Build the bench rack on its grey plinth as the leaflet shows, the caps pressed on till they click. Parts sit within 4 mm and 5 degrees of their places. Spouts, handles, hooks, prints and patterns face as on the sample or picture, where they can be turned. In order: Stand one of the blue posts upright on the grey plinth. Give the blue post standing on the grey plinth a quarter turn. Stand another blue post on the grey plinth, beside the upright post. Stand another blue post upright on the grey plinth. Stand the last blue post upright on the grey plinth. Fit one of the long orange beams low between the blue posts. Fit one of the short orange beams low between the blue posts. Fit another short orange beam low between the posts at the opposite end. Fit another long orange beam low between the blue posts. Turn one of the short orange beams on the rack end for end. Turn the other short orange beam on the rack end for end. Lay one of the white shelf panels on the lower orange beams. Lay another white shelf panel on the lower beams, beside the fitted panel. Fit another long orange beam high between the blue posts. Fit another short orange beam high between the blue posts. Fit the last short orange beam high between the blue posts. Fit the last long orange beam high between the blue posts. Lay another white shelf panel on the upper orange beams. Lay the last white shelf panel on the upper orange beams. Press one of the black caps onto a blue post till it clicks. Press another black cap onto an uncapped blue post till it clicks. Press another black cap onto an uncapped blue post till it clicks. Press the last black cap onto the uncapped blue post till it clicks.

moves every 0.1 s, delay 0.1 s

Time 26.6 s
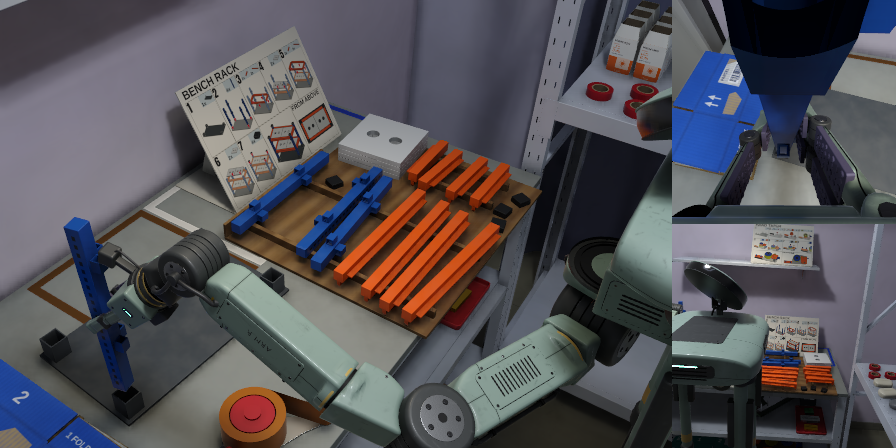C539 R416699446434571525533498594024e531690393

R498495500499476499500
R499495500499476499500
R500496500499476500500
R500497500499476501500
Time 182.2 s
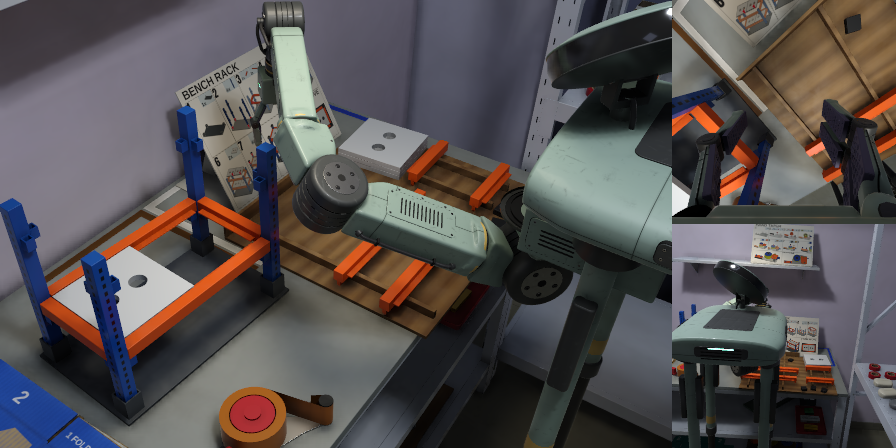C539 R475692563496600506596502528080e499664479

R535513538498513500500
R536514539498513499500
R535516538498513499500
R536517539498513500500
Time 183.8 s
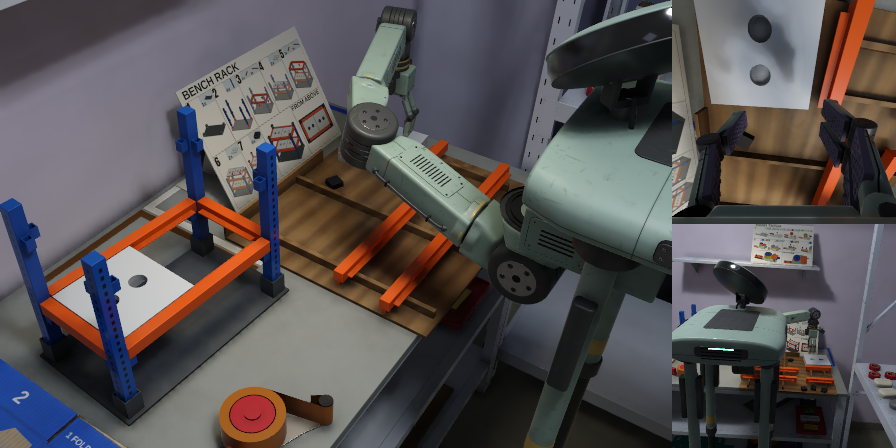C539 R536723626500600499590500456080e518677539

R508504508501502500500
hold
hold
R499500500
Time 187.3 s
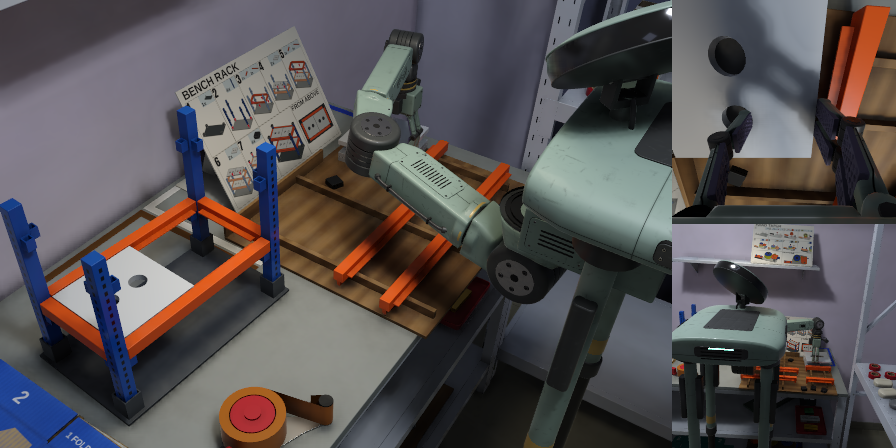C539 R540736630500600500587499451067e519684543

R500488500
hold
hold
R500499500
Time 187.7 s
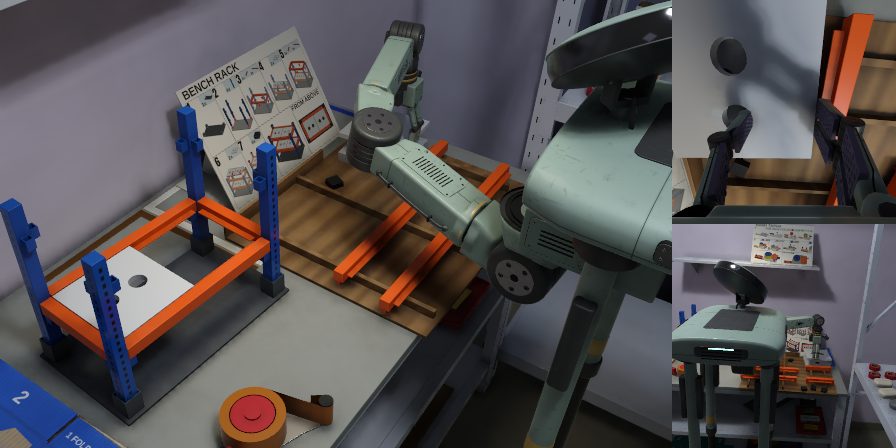C539 R540732630500600500587500451067e520681543

hold
R498497499
R494494496
R489488490501500501500
R482481484501500502500
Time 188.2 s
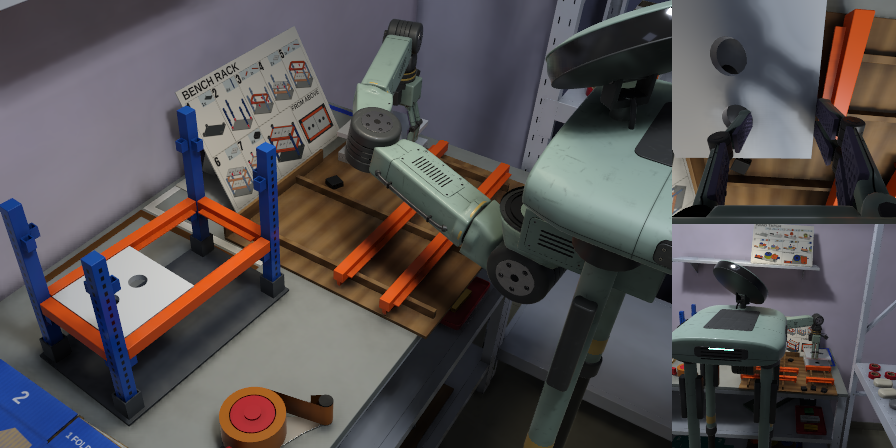C539 R539730629500600500587500451067e519681542

R476474478501500503500
R470470473502500503500e481488472
R467467471502500503500e481488468
R466467470502500503500e484484468
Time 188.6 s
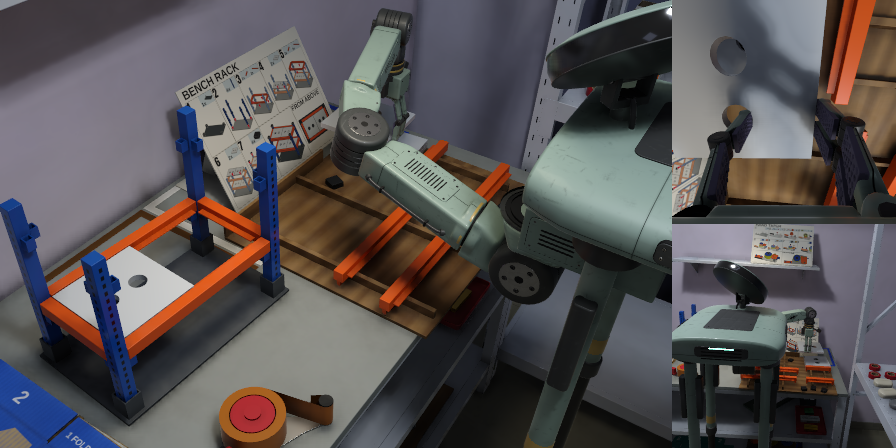C539 R530721621497600502587504451067e512676533

R467467470502500503500
R467466469502500503500
R467466469502500503500
R467467469502501503500
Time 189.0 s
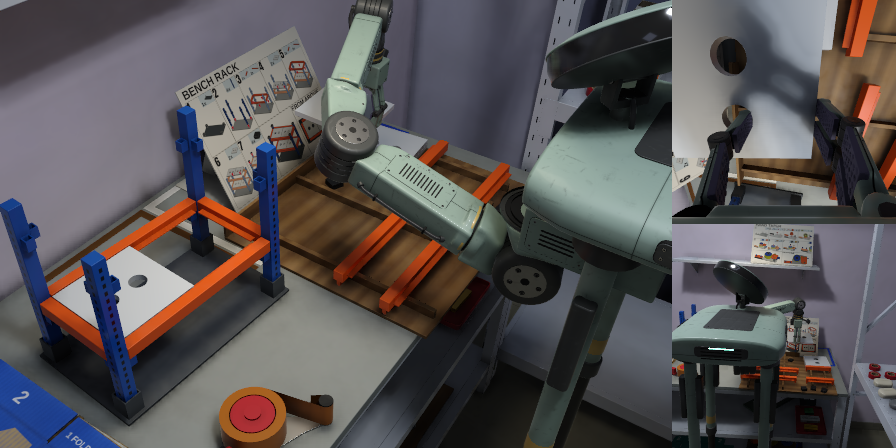C539 R513705606492600505587509451067e506669518

R467468469503501503500
R467469469504500503500
R468469469504500503500
R467469467504500503500
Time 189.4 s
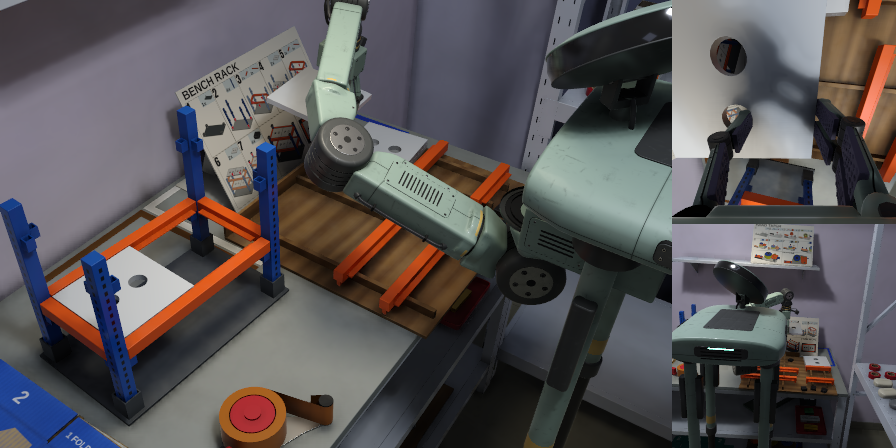C539 R499692592488599510586515451067e503663503

R468471467504500503500
R468472465504500503500
R469473464504500503500
R469473463504499503500
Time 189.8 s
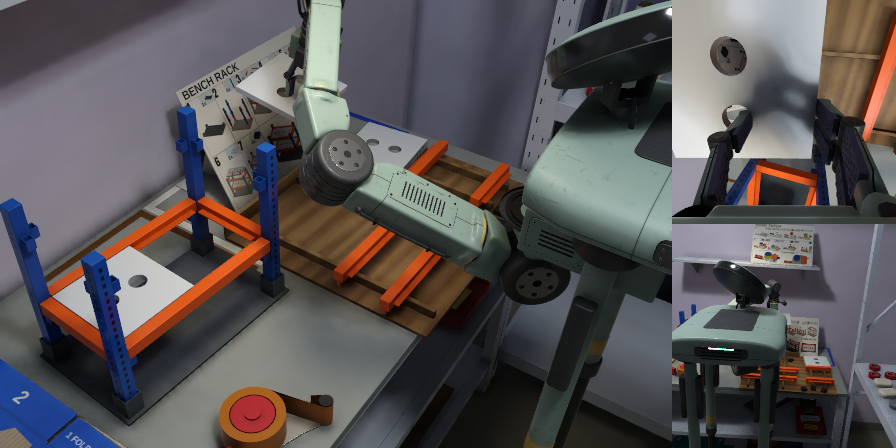C539 R485679578485597516585521452067e502660489

R470474462504499503500
R470476461504499503500
R470478459505499502500
R470481458505498501500
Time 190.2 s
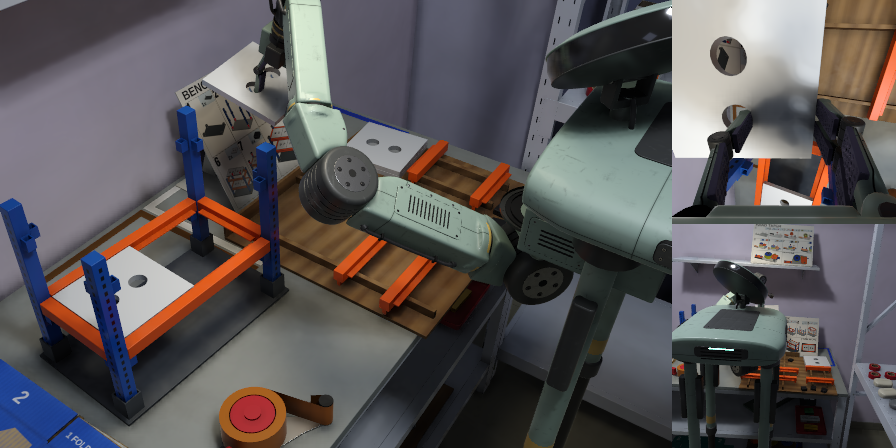C539 R472669561481596522584527454067e503658475

R471484456504497501500e502505472
R472487455503497501500
R472491455503498501500
R473494454503497500500
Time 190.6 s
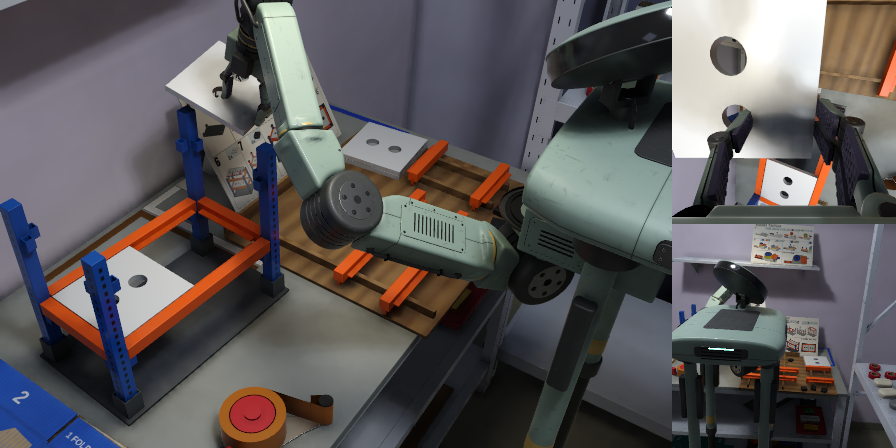C539 R460662541479594527586531459067e504659462

R473499452503497499500
R475505451503497498500
R476512453501497498500
R478518456500498497500e508506476
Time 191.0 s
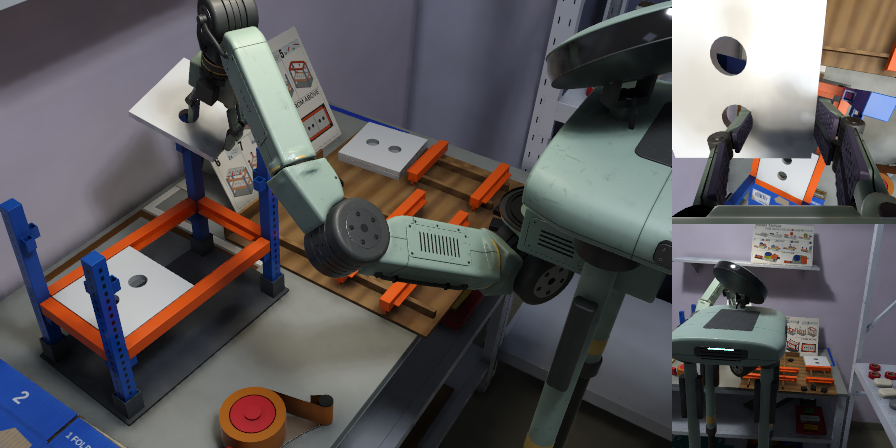C539 R449663521480593530588530463067e506663451

R481527458498499496500e507507478
R484534462497500495500e503512482
R488540471495502495500e504508485
R493545479492505495500e502508490
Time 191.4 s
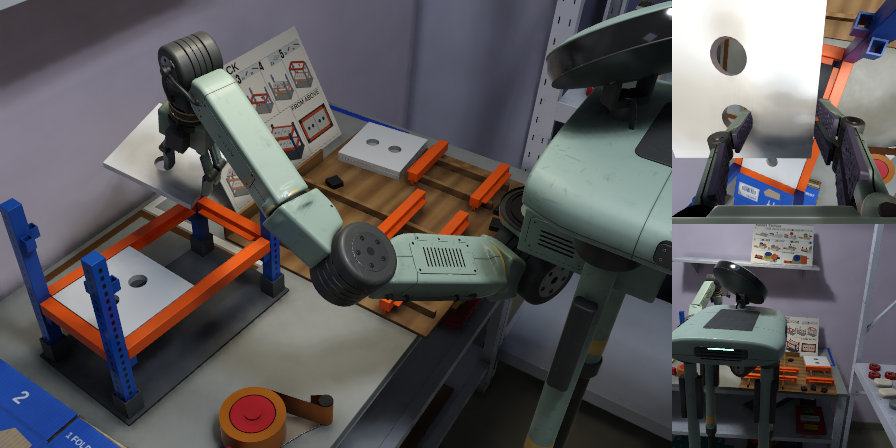C539 R441676503487596526590522463067e508667442

R498546486491508496500e498511495
R500548491490510496500e498508497
R501544494490510496500e498504500
R502539497491510497500e496507502
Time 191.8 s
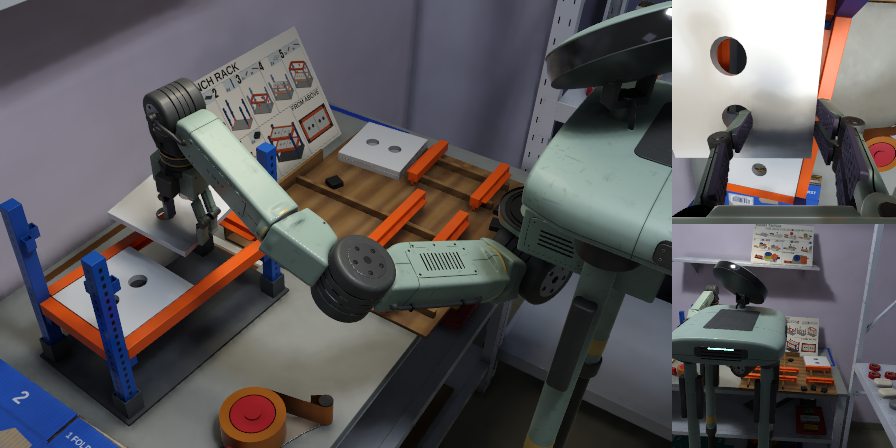C539 R440695498495599515586511451067e508671439

R502532499493509498500e496508502
R502522499495506498500e498502502
R502511499497503499500e500498501
R501503500
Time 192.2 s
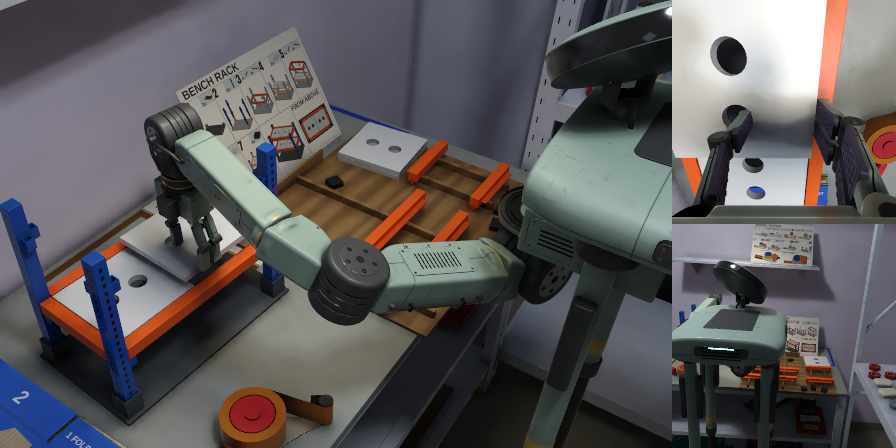C539 R440710497502600503580500439067e507673440

hold
hold
hold
R503500503
R505502506500500499500
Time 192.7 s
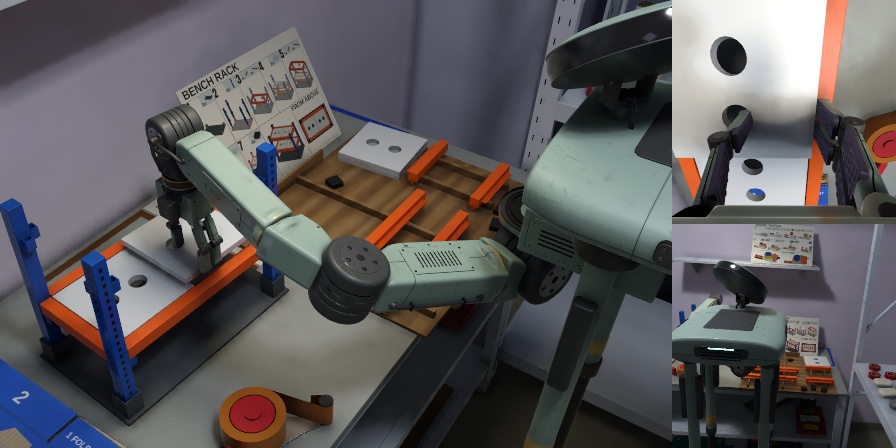C539 R441710497501600502579500439067e507673440

R506504507500499498500
R506506507
R503506504
R501506501
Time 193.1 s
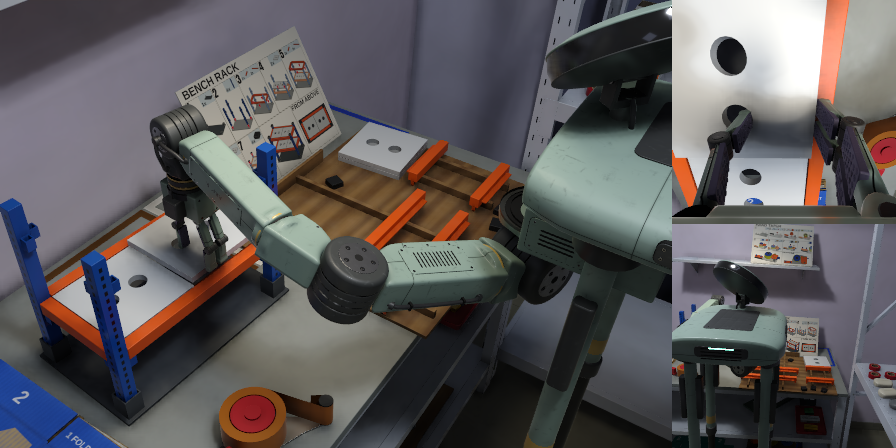C539 R443712500503600502580498440067e506673440

R500506500
R500505500
R500503500
hold
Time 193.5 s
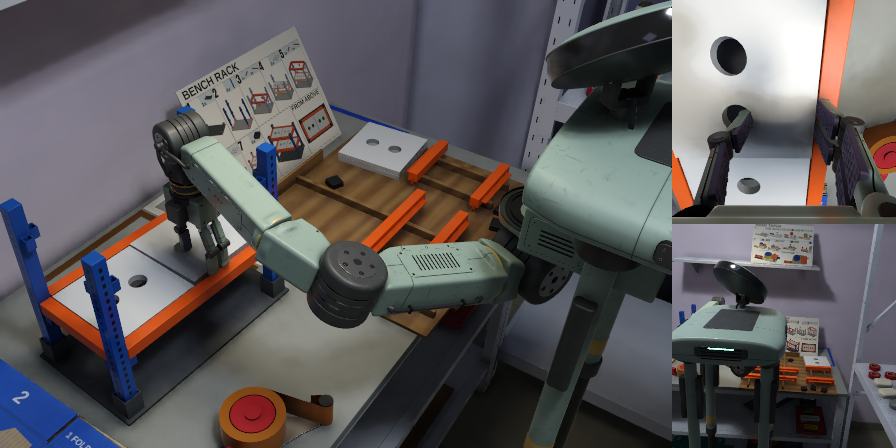C539 R443715500503600502580498440067e506675440

hold
R500500500500500500513
hold
hold
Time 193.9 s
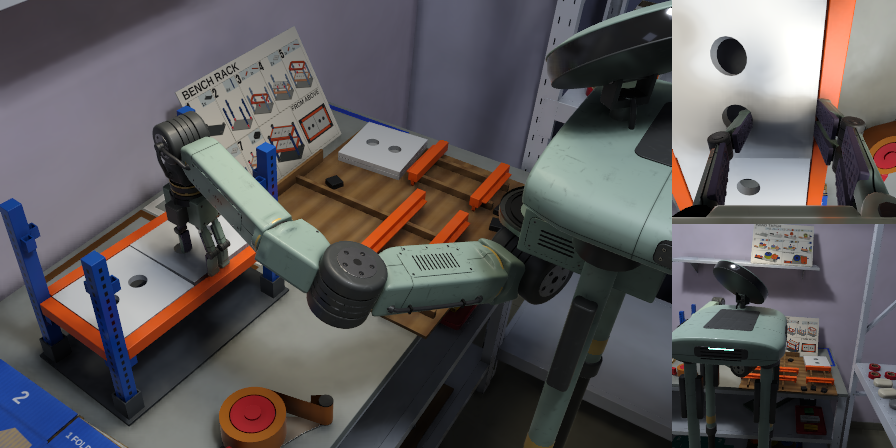C539 R443715500503600501580498440069e506675440

hold
hold
hold
R500497500
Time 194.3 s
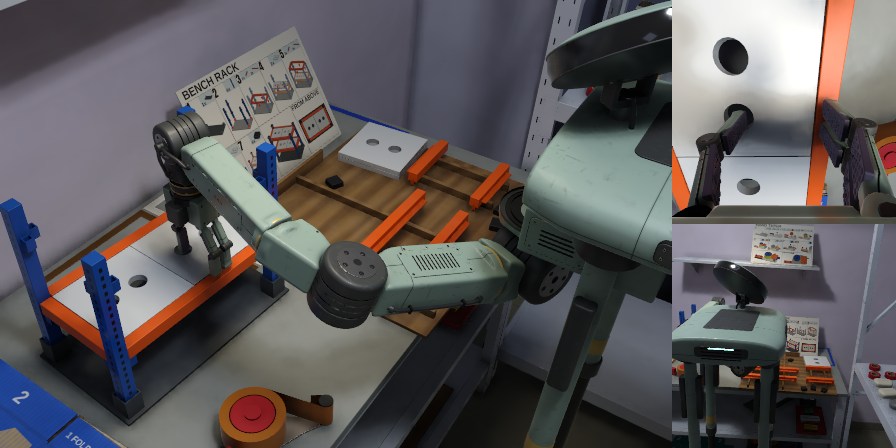C539 R443715500503600501580498440080e506675440

R500491500
R499484503500498500500
R498478507501495501500
R497475514501489502500
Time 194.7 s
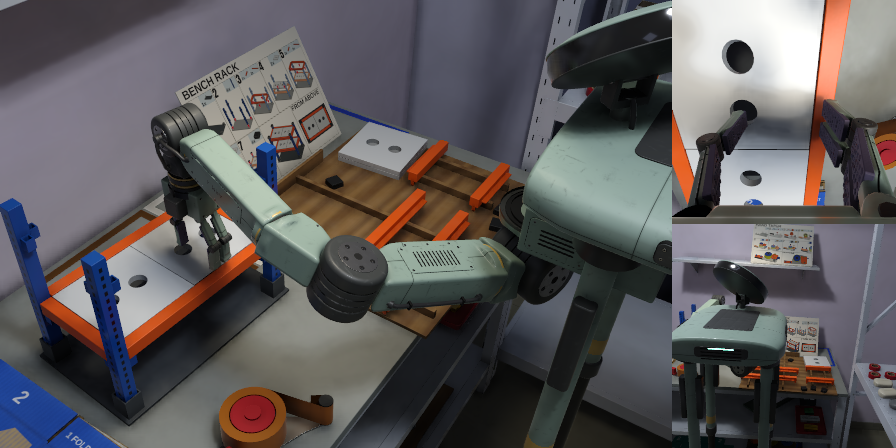C539 R443710501503600502581499442080e506673441

R496477521501482502500
R496481526501478503500
R496483527502476503500
R498483527502476503460
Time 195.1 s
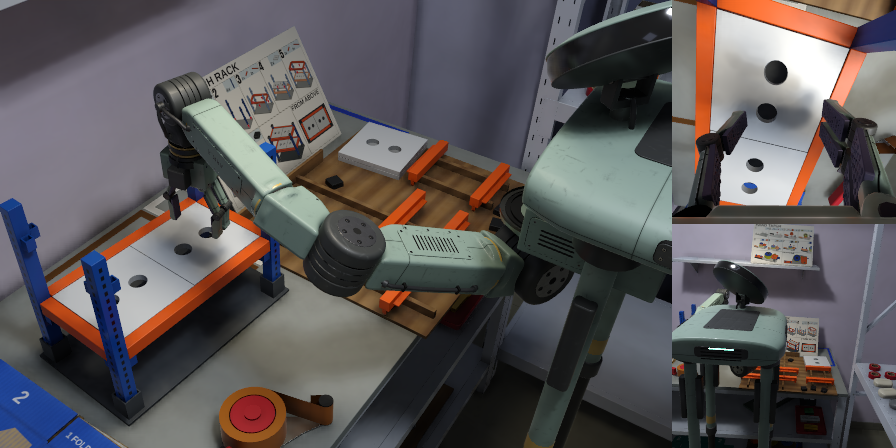C539 R441702509499600504592502462080e505667448

R500484527502476503460
R503485527502476503460
R506487526503476503460
R509490526503476502500
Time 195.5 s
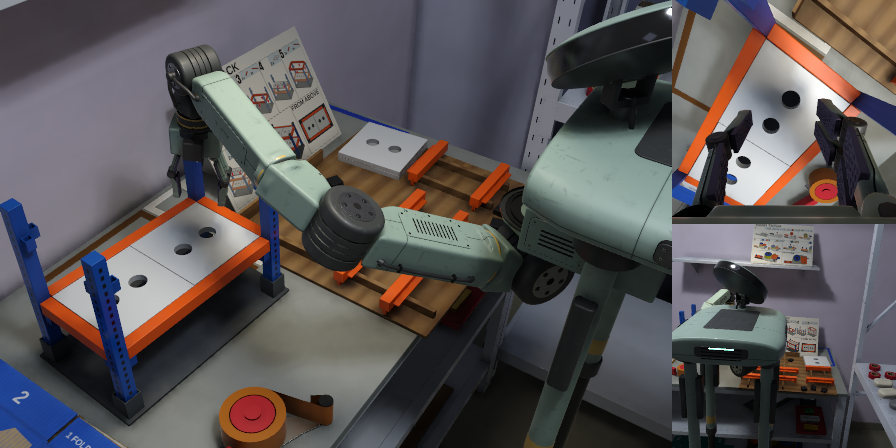C539 R442694522493600505600507502065e504662455

R512493524503476501500
R515495524503476500500
R517497523503477500500
R520499522504476499500e498502504
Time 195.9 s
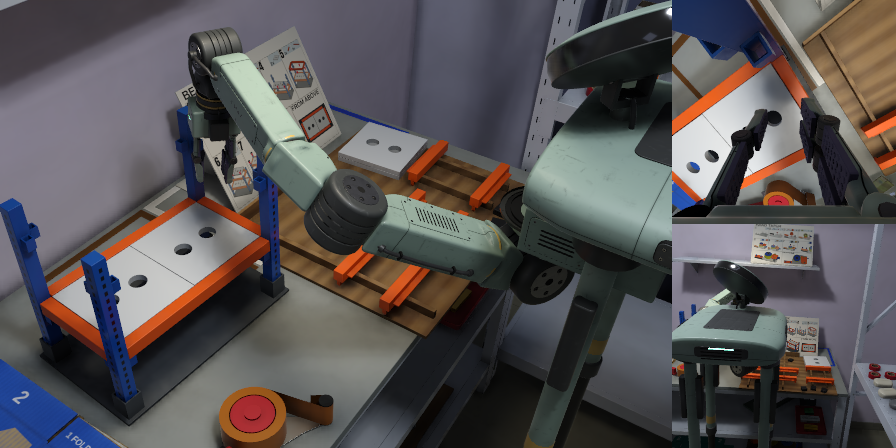C539 R447691533489599506593508537037e505658459

R522502521505476498500e496506501
R523505520505476497500
R526507519505477496500
R529509518505477495500e496510498
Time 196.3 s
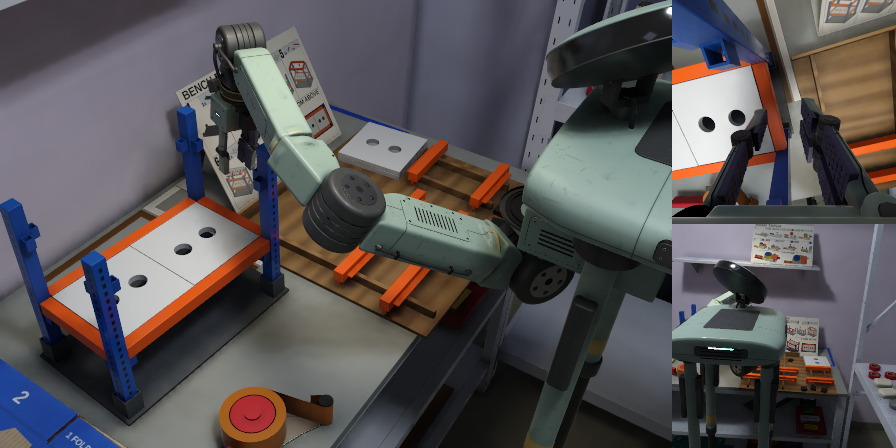C539 R457692542489599509574502567037e505658460

R530511517506477494500e494515497
R530513515506477493500
R531514513506478491500
R532515512506478490500
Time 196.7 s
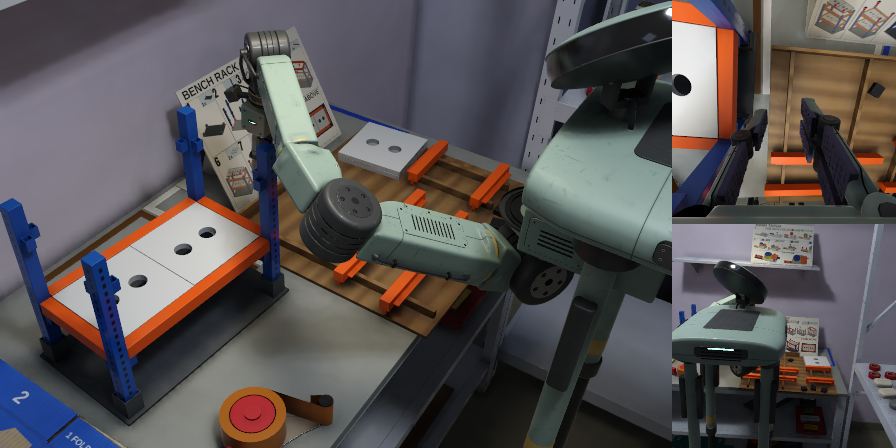C539 R470697549494599514547490588037e504662459

R533516511506478489500
R534516509506480488500
R534515507506481487500
R533515506506481486500
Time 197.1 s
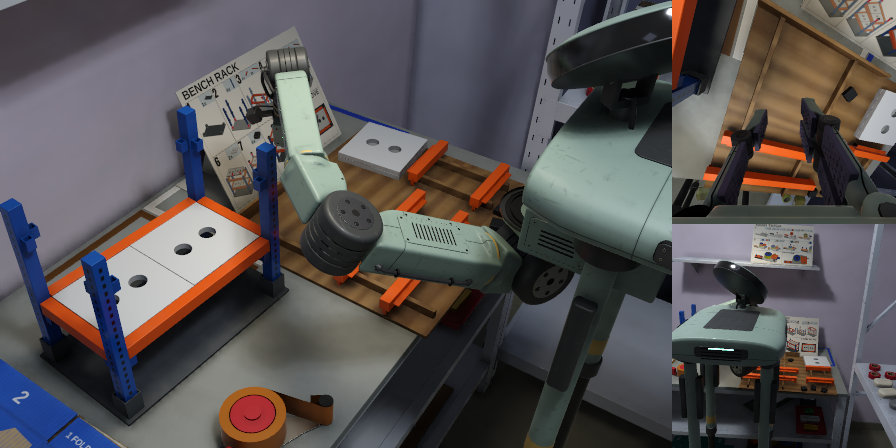C539 R484704553504597523515477596037e504664455

R533516505506481485500
R532515504505482485500
R532514504505482483500
R531513503504482483500
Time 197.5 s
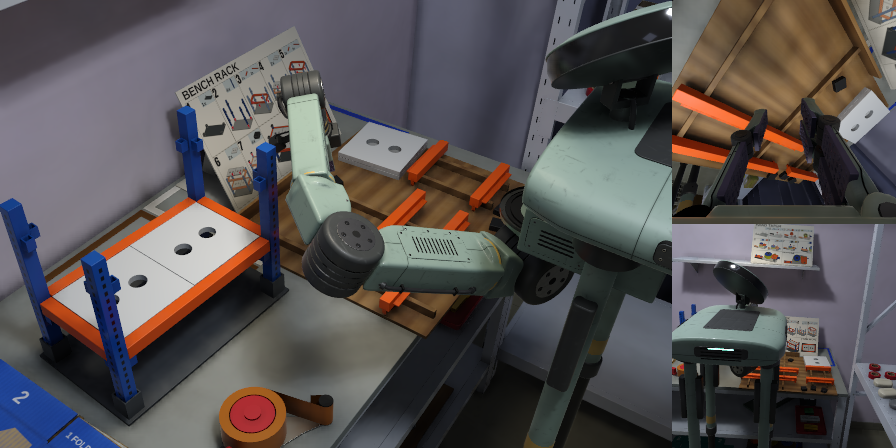C539 R499711556517593533482469594037e505668448

R529512502504483483500
R527512501504484483500
R525511500503485483500
R524511500502485483500
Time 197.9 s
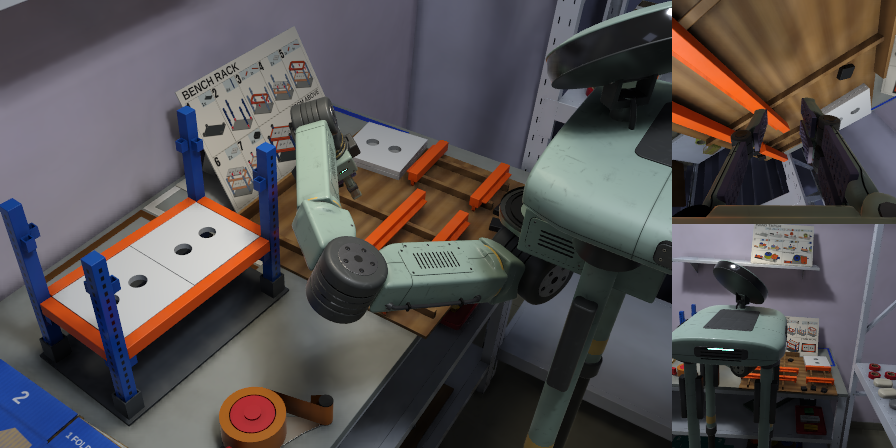C539 R510716556528586543456471585037e506674441

R522510500502486483500
R522510499502486483500e507510483
R520510499502487484500e508508483
R519509499502487485500e508509485
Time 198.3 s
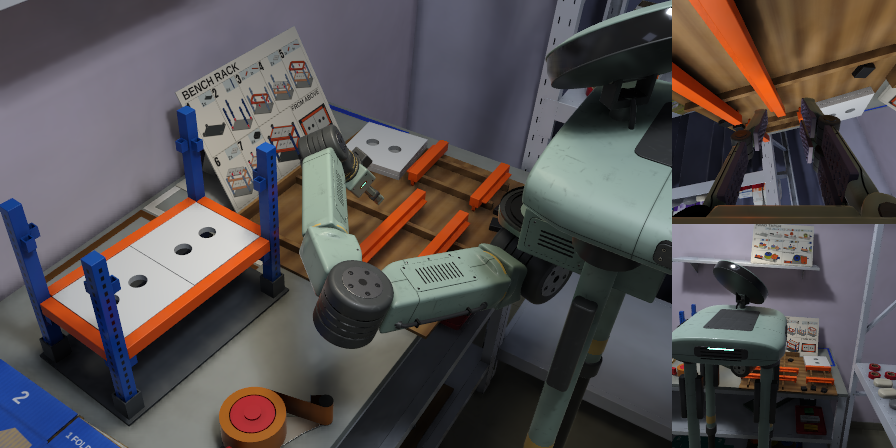C539 R520720556538576553432483572037e508679434

R516508499502488486500e507512486
R513506499501491489500e505510490
R509504499501494492500
R505503499500497496500
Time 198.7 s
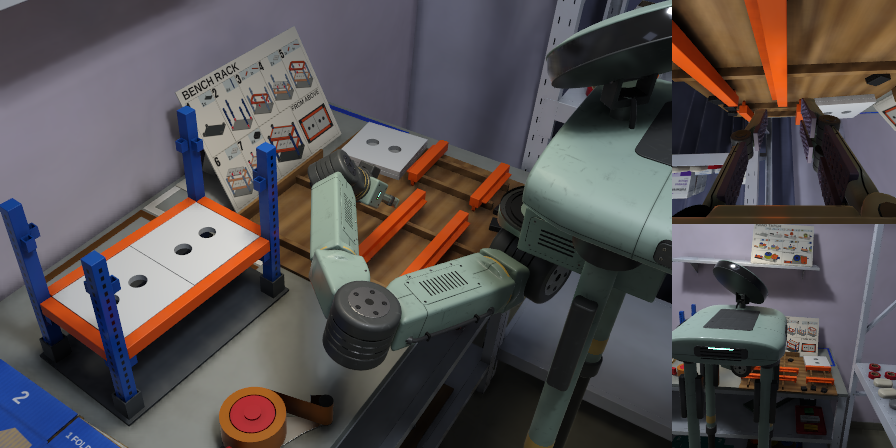C539 R527724556543566562418498558037e511683428

hold
R501500500500500500500
hold
hold
R500505500
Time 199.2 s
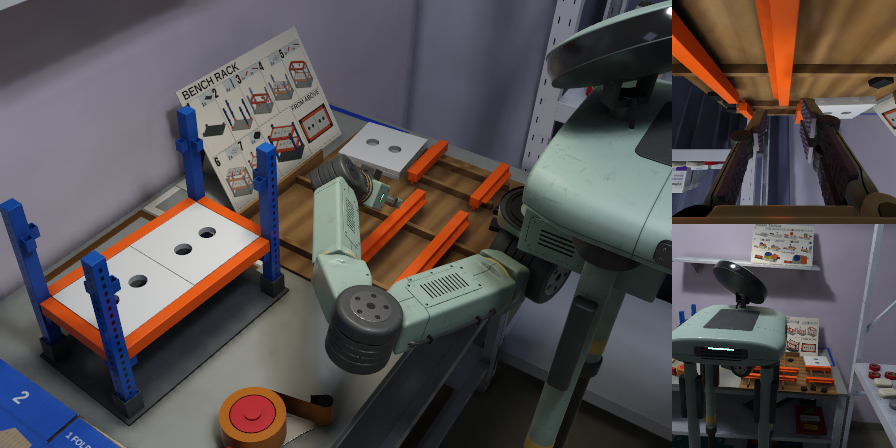C539 R528724556543564563417500556037e512684427

R500512500
R500521500
R500528500
R500528500
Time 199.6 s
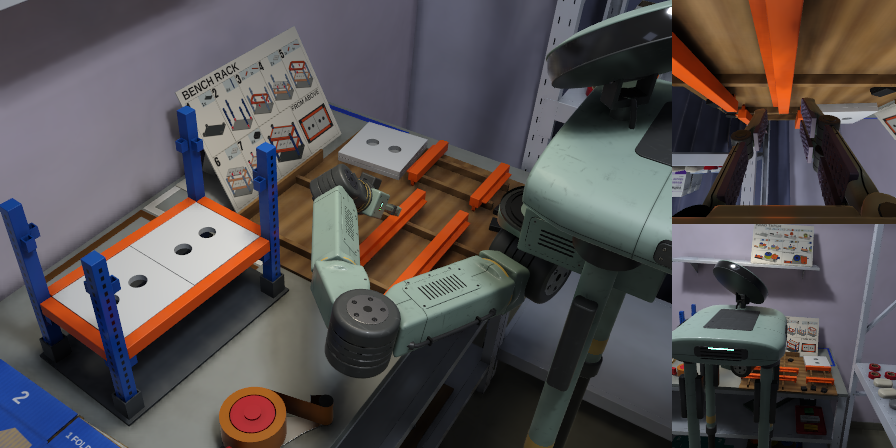C539 R528729556543564563417500556037e512686427

R500525500
R500519500
R500514500
hold
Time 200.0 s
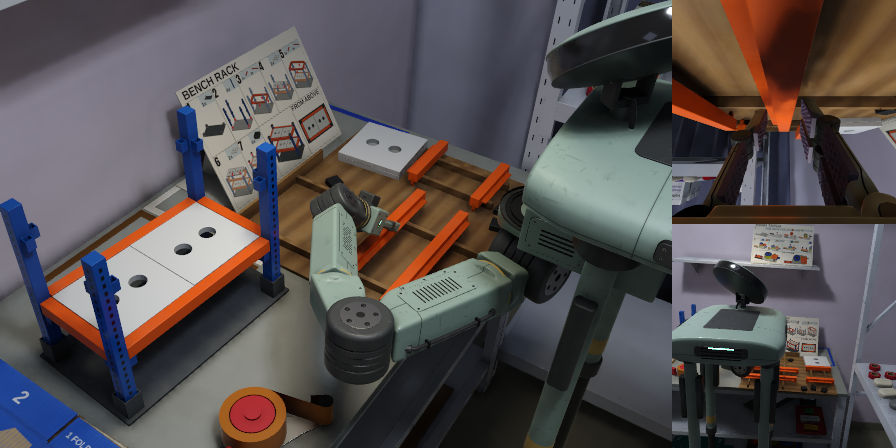C539 R528741556543564564417500556037e510690428

R500502500
hold
R500500500500500500476
hold
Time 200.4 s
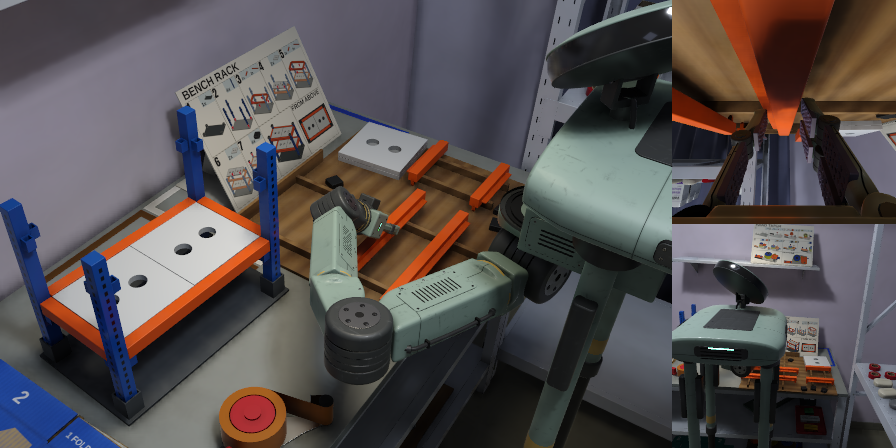C539 R529742556543564563417500556036e510690428

hold
hold
hold
hold
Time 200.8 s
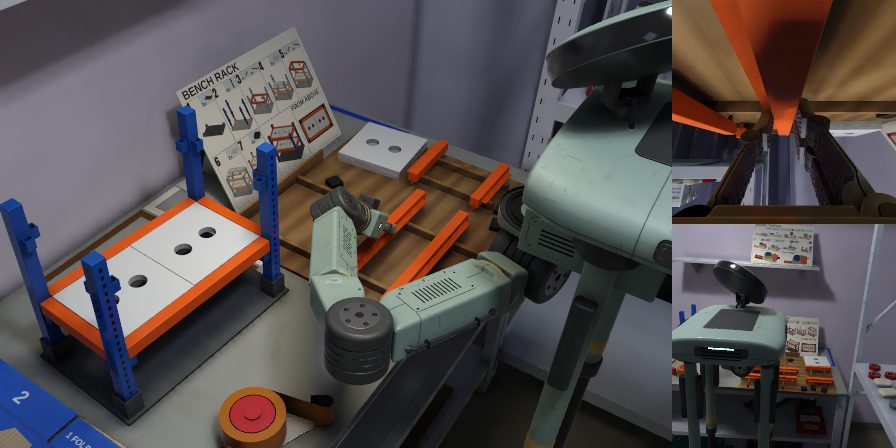C539 R528742556543564563417500556022e510690428

hold
hold
hold
hold
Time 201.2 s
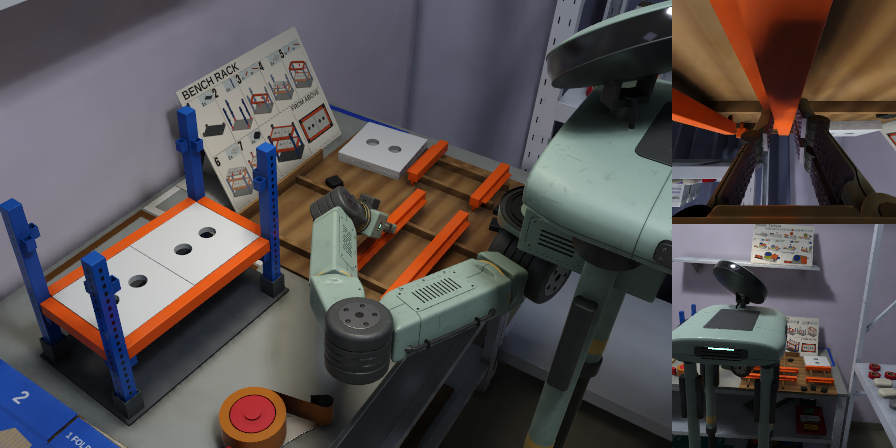C539 R528742556543564563417500556022e510690428

R500497500
R500492500
R500485500e501497500
R500478500e502494498
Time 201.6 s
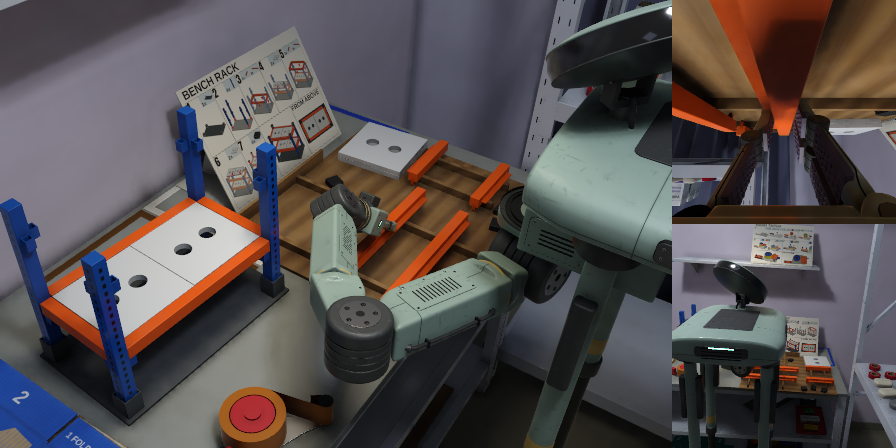C539 R528740556543564563417500556022e510689428

R499477499e503493497
R500481499
R500488500
hold
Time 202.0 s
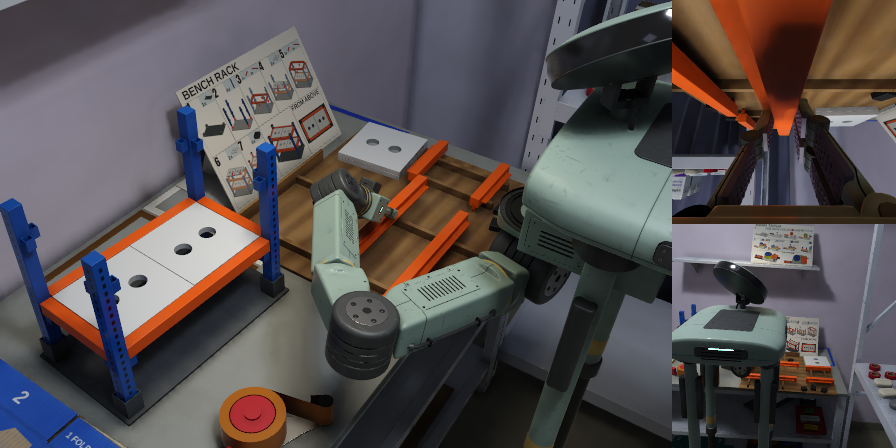C539 R528731556543564563417500556022e511687427

hold
hold
hold
R498495502
R496489505
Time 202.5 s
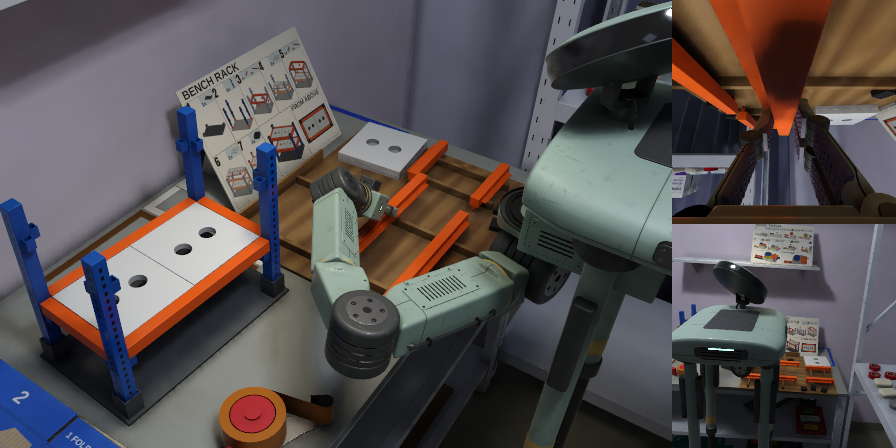C539 R528731556543564563417500556022e511686427

R494481508500500501500
R491473512500500502500
R487464515501500503500
R485459518501500502500
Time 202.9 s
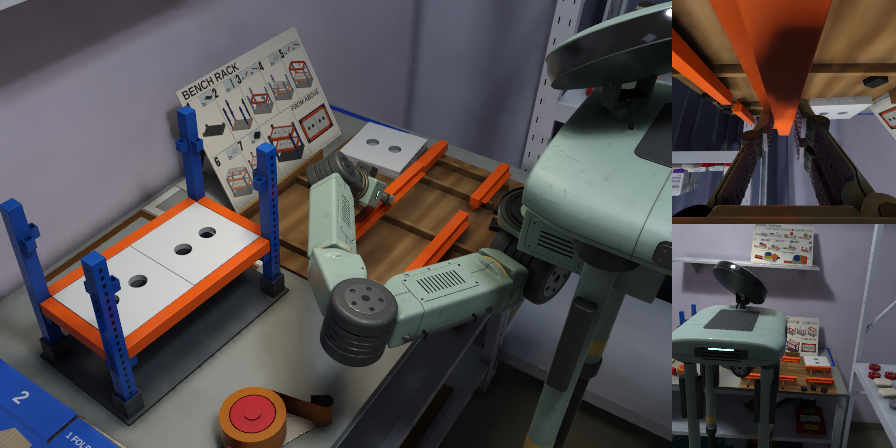C539 R525723559542565563417498556022e510682431

R482456519501500502500e491486521
R481457519501500502500e491487522
R478457519
R476459518
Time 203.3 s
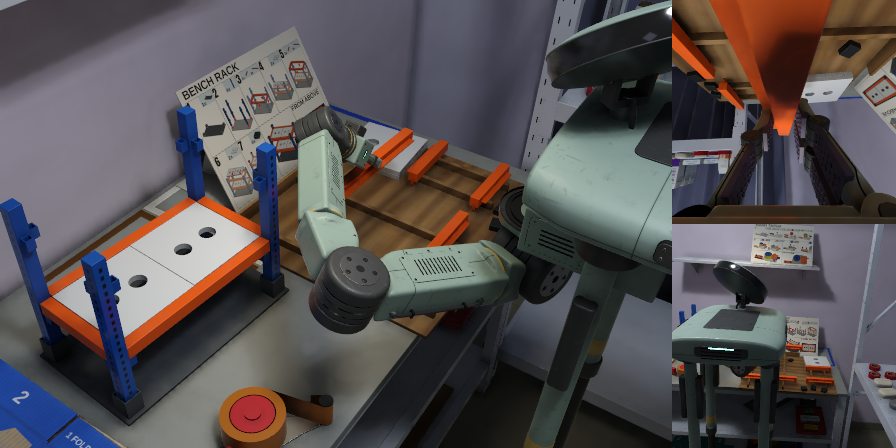C539 R519707566540566564418495557022e506675439

R473459518
R472461518501501499500
R472463517
R471465517500501498500
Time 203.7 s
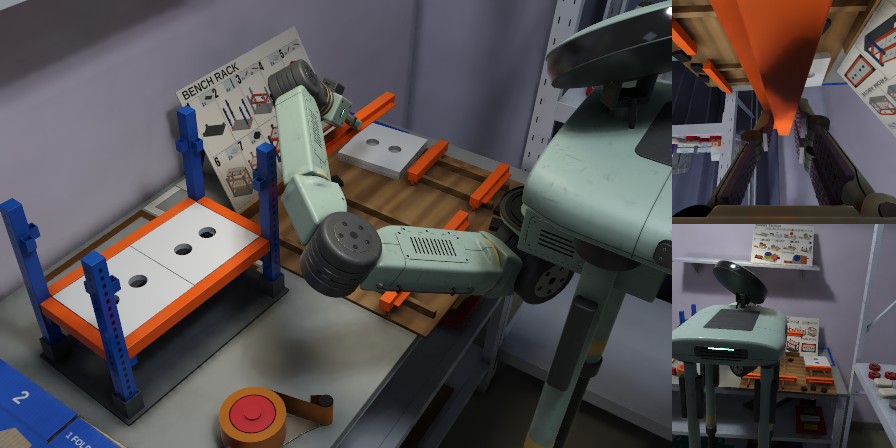C539 R507687575541566564418495557022e503669451

R473470515499502498500
R478476512500502498500
R484484509500501498500
R489489505
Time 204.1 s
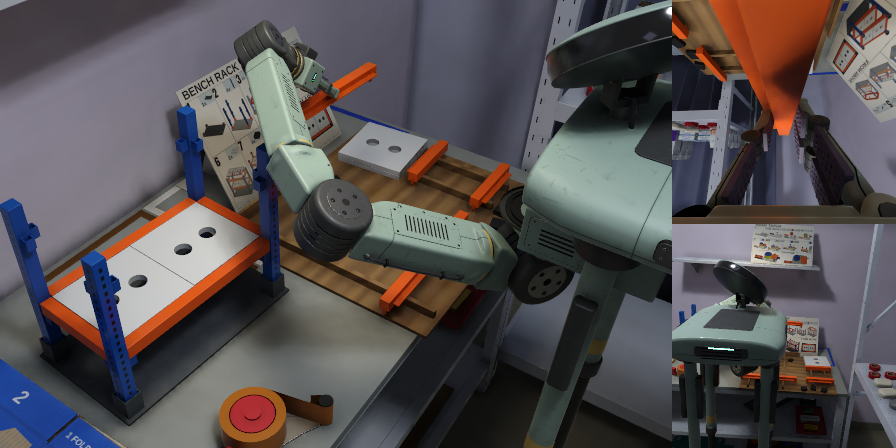C539 R496675581545565562420498560022e501665464

R495494503
hold
hold
R500500499
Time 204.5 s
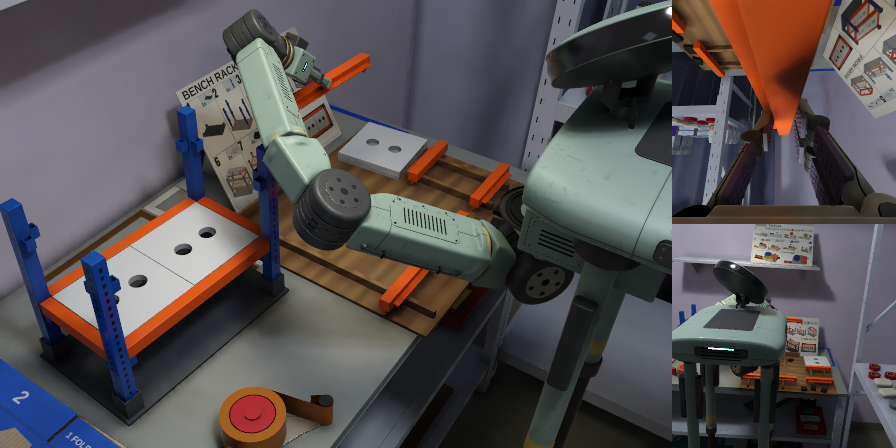C539 R493672583546564562420499560022e500664468

hold
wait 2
B500503500
B501508500
B502512500
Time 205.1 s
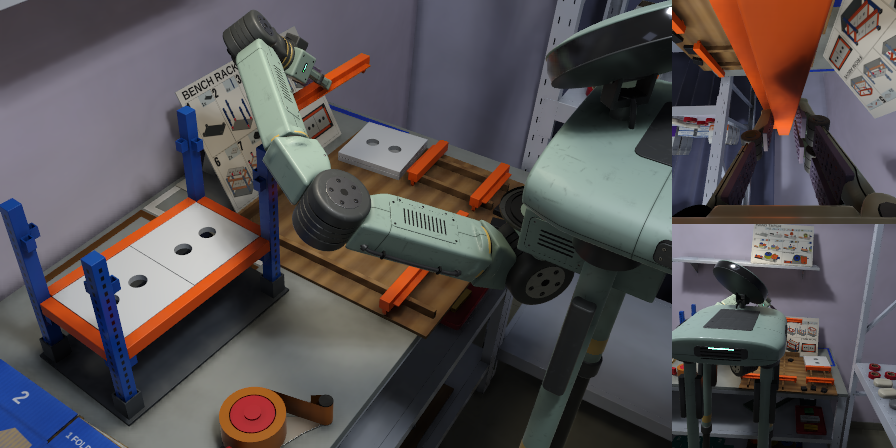C539 R493672583546564562420499560022e500664468

B502516500
B502519500
B502522500
B503526500
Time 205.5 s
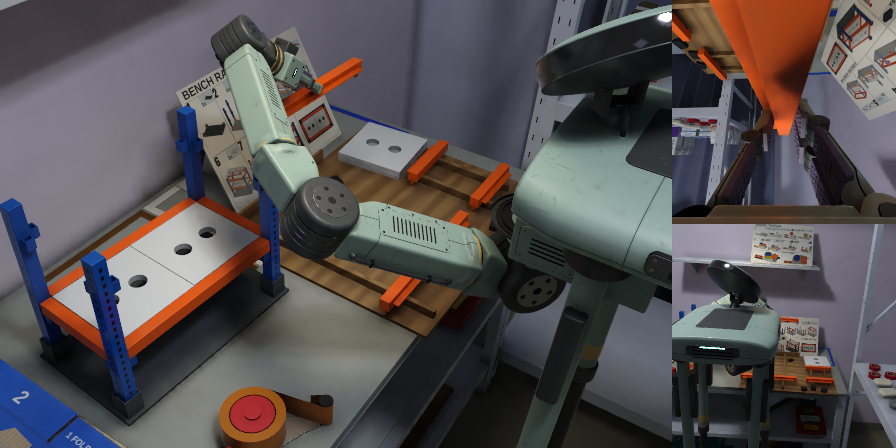C539 R488672578546564562420499560022e496664463

B503529500
B504532500
B504535500
B504537500
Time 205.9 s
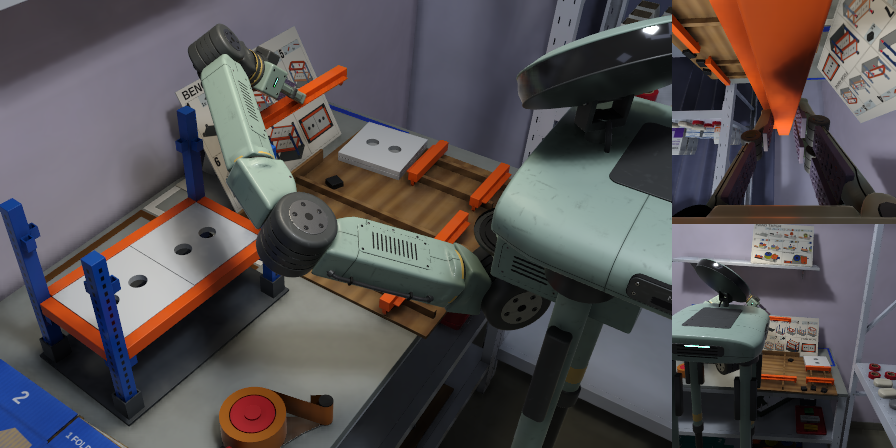C539 R480672568546564562420499560022e488664454

B504539500
B505541500
B505543500
B505543500
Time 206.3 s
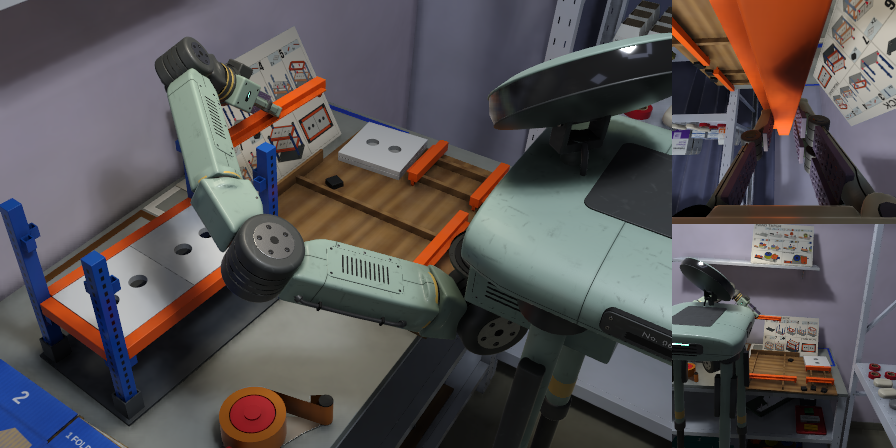C539 R468672553546564562420499560022e477664441

B505544500
B505544500
B505545500
B505545500
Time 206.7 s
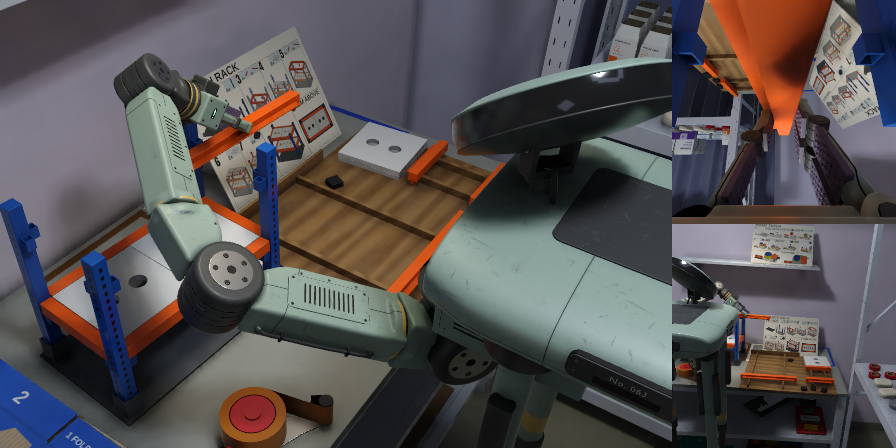C539 R455672539546564562420499560022e465664426

B505544500
B505542500
B505541500
B504540500
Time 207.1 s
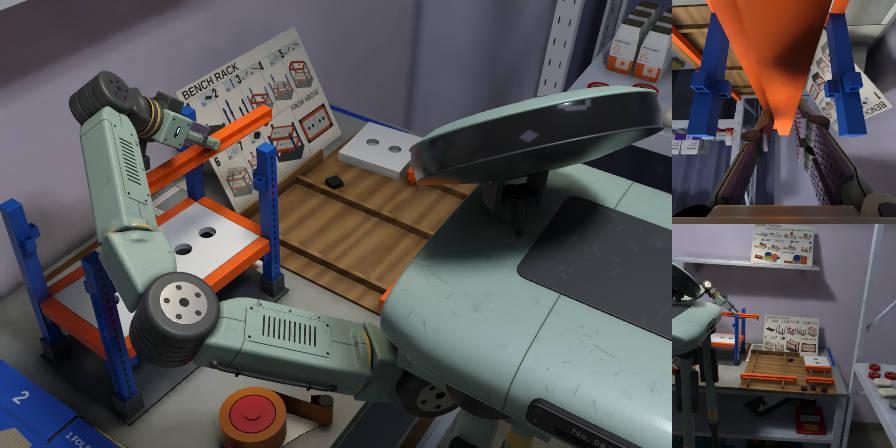C539 R443672524546564562420499560022e452664411

B504537500
B504535500
B504533500
B504531500
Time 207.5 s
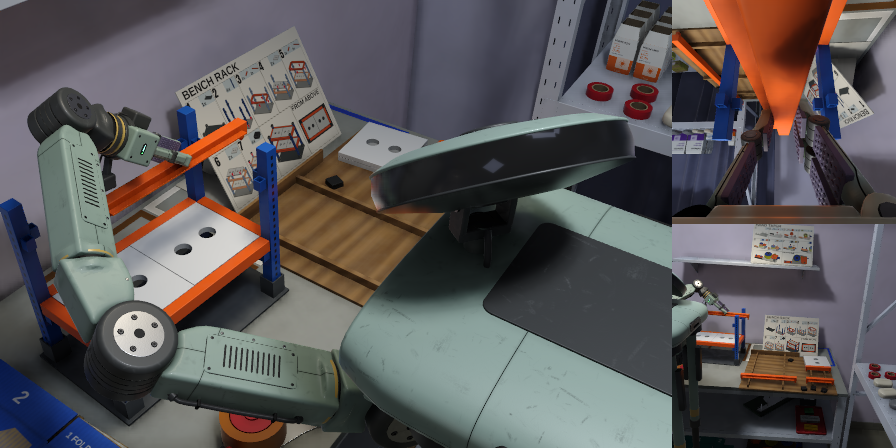C539 R433672512546564562420499560022e441664399

B503526500
B502523500
B502520500
B502516500
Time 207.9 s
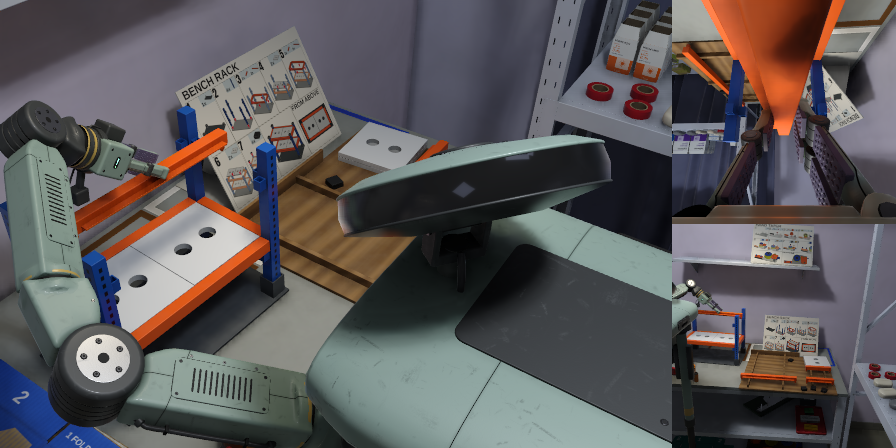C539 R426672504546564562420499560022e434664390

B502512500
B501509500
hold
hold
